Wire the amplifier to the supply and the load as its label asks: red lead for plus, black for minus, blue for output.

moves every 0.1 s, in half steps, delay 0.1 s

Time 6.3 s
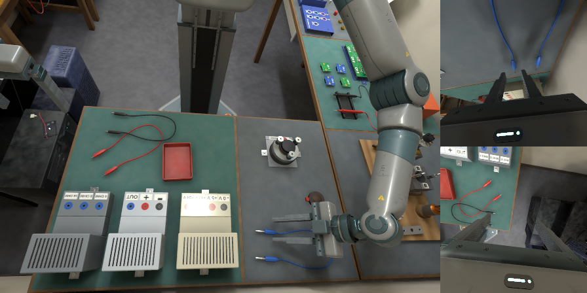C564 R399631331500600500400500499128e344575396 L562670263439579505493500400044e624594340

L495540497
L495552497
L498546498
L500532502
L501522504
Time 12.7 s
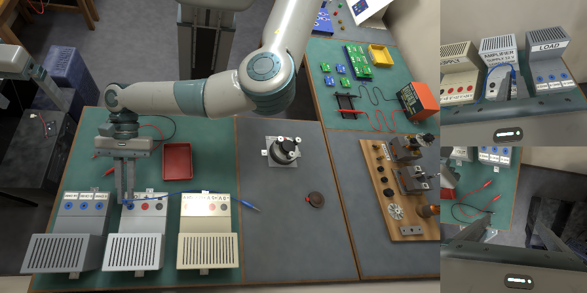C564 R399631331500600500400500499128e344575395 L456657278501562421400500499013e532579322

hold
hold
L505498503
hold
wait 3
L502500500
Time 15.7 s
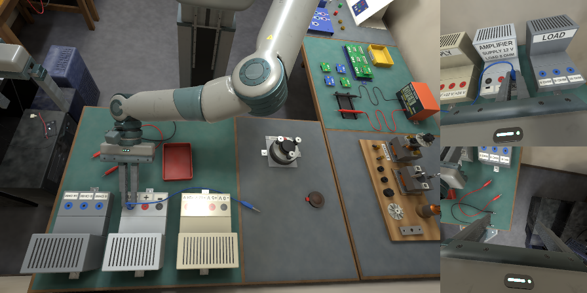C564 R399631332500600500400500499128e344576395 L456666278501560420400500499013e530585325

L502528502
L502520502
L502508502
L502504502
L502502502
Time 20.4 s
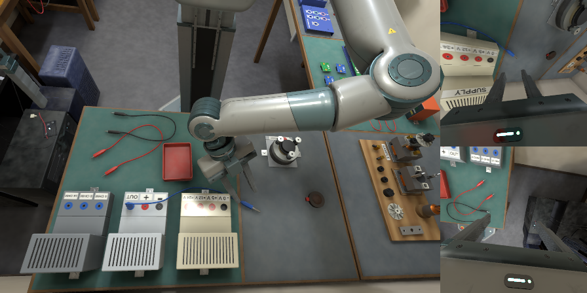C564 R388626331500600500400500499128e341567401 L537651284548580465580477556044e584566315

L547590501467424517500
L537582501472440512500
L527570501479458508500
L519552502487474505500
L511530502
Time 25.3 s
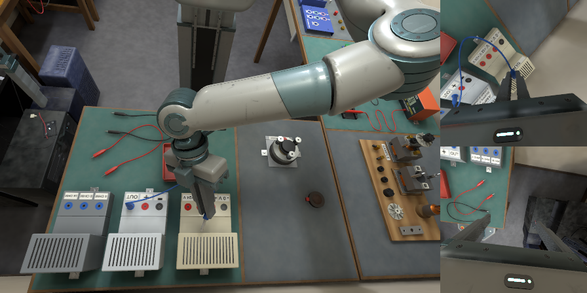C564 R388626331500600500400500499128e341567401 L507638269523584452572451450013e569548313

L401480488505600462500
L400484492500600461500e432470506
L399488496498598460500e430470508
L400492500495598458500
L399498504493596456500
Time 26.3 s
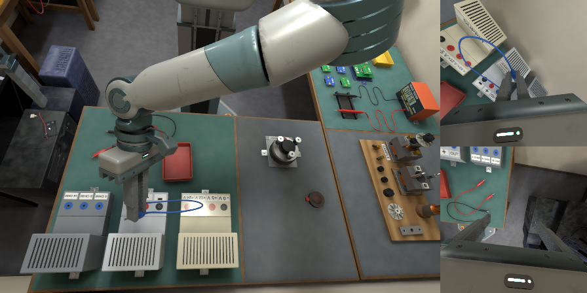C564 R388626331500600500400500499128e341567401 L467635267495577437445445437013e543539316

L389518527473588448500e443574510
Re502506498 L386524530468586445500e438580515
Re502508498 L384532534466584446500e431582522
L385544536464580446500e426594527
L389552537465572450500e431600533
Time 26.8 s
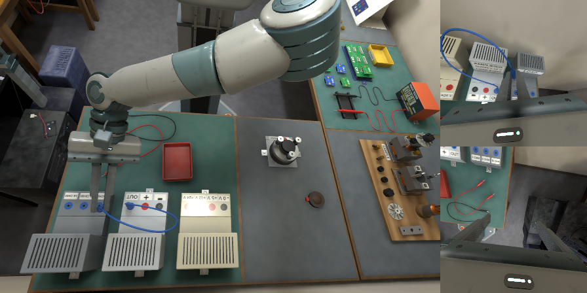C564 R389626331500600500400500499128e341567401 L445640271482570431406467491013e531551318

L405562536468562455500e438600535
L426566529474548464500e450600535
L453566522483532477500e465584530
L474558513e476568523
L487538509495508495500
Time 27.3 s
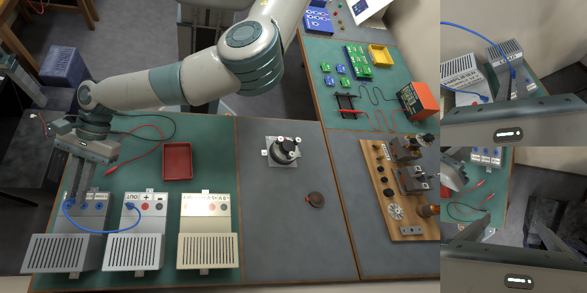C564 R388626331500600500400500499128e342567401 L427652277473563427406497533013e520569324

L497520505
hold
hold
hold
L503498504
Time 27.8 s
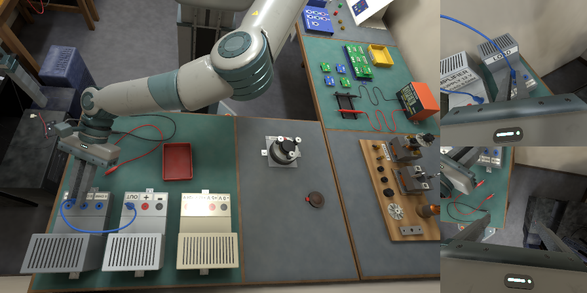C564 R388626331500600500400500499128e342568401 L425657278472562427407500536013e519574326

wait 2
L503500504
L503504504
L503506504
L502508502
L502508502
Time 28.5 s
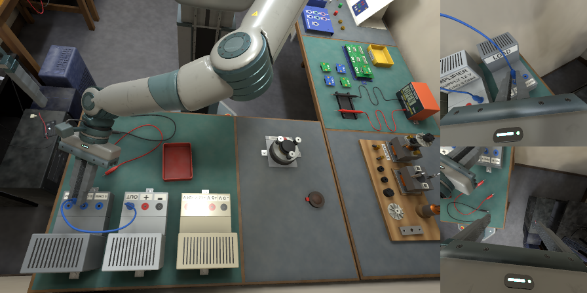C564 R388626331500600500400500499128e342568401 L425658278472562427407500536013e519574326

L502510502
L502510502e501520506
L502508502e501524506
L503506504e501520504
Le503516504
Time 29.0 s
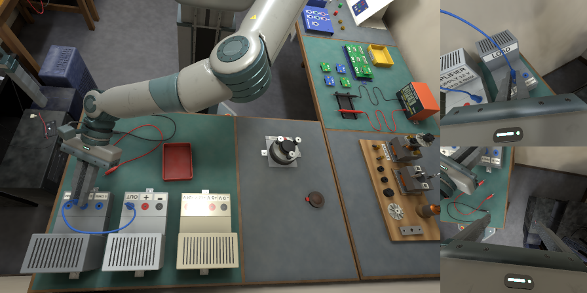C564 R388626331500600500400500499128e342568401 L425660278472562427407500536013e519578327

hold
hold
hold
hold
L502508502
L502516502
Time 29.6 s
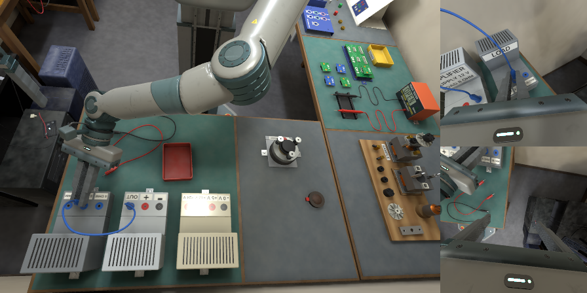C564 R388626331500600500400500499128e342568401 L425661278472562427407500536013e520579327

L502524502
L503528504
L503532504
L503534504
L502538502
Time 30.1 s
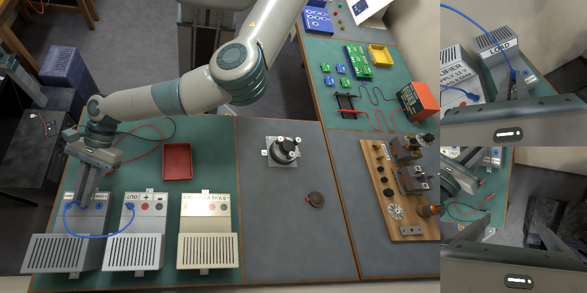C564 R389626331500600500400500499128e342568401 L425665278471561426407500536013e519582328

L502538502e495536515
L503530504e500532512
hold
L503520504
L503508504e502506500
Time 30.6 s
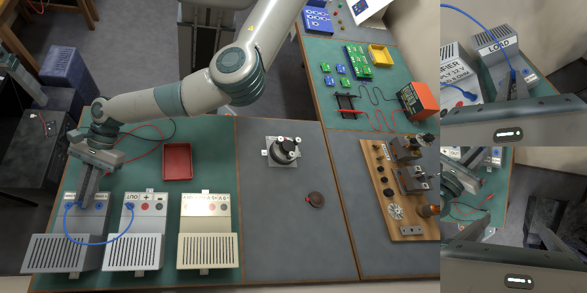C564 R389626331500600500400500499128e342568401 L425666278471559425407500536013e519586330

L503504504e506504499
L503502504
hold
hold
L503502504504500499500
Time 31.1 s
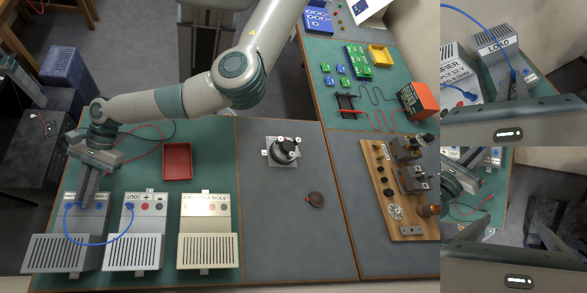C564 R388626331500600500400500499128e342568401 L425666278471561426407500536013e520586329

hold
hold
L503498504
L503496504
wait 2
L503496504502500500510
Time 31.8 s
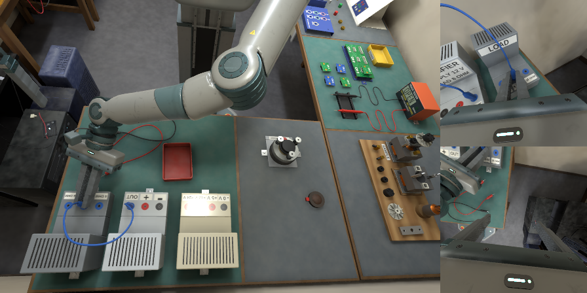C564 R388626331500600500400500499128e342568401 L425666278471561427407500536013e520586329

hold
hold
L502496502
L503494505
L508484521
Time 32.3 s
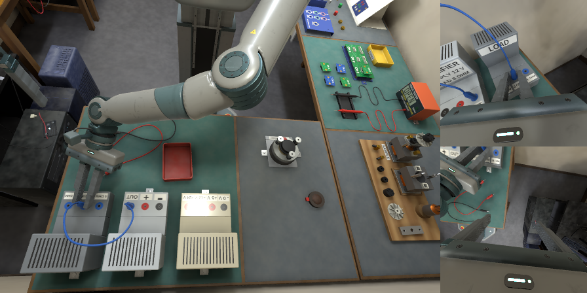C564 R388626331500600500400500499128e342568401 L425666278471562427407500536023e521586329

L517470545502498502500
L524454579513490516500
L528444607529480533500
L525446621545468548500
L518458629557460558521
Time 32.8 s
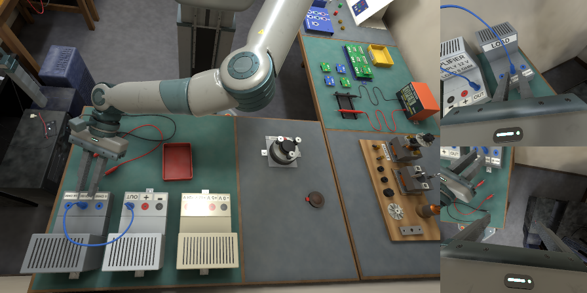C564 R388626331500600500400500499128e342568401 L428660290469565431406488531023e528583324

L510470629563454560500
L507480623567450560500
L504486618571448557500e554594524
L505490613572448555500
L505494611574446550500
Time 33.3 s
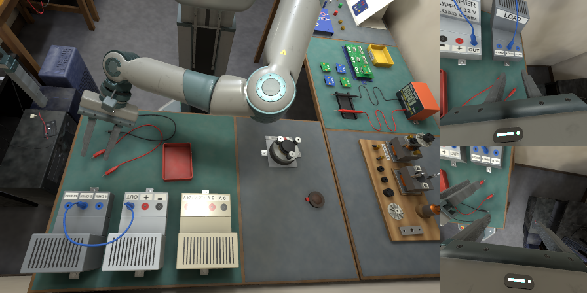C564 R388626331500600500400500499128e342568401 L430655314460577451416448487044e540598326

L504496609575446546500
L504500609576444542500
L504504609577444537500
L505512613579444535500
L505520613580444531500
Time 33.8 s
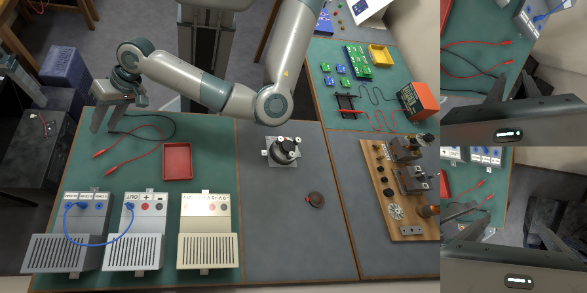C564 R388626331500600500400500499128e342568401 L430654333450583473444446437044e546614334

L505534611577446525500
L505542605573450520500
L503554595564456515500
L504558579555464511500
L502558561540474508500
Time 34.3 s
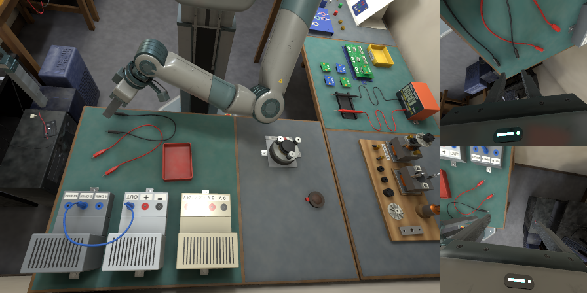C564 R388626331500600500400500499128e342568401 L431661354442581496480482404044e550634352

L503550542526484505500
L501534526513492503500
hold
hold
hold
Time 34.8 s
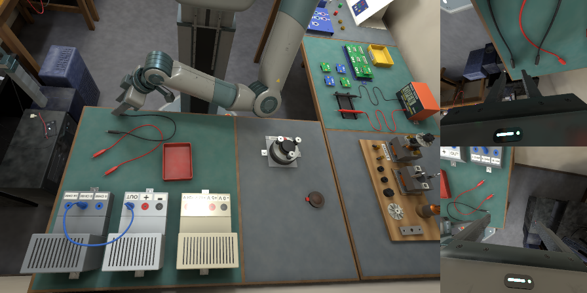C564 R388626331500600500400500499128e342568401 L431670362439579504493500400044e553642363

hold
L502520500500500500483
L500540498
L500550498e504512518
L500544500e504512518
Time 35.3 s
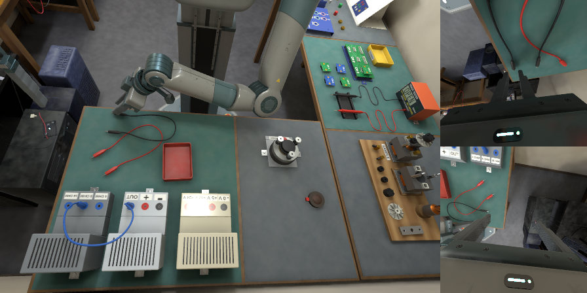C564 R388626331500600500400500499128e342568401 L431673362439579504493500400027e554643363

L500532502e501508514
L502520502e502504508
L502510502e498502502
Le498500500
hold
